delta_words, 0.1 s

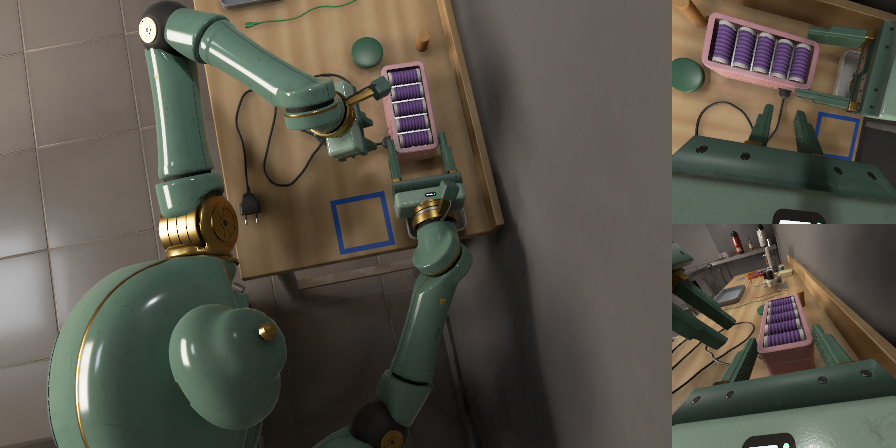R 135 1242 381, -15 23 96, 99 -2 16, 75. L 50 1219 391, 42 90 7, 16 0 -99, 30. Camera 2154, 0 98 19, 100 0 0

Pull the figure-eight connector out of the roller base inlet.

R down 1 tipaway 0 close 10 L right 0 tipaway 0
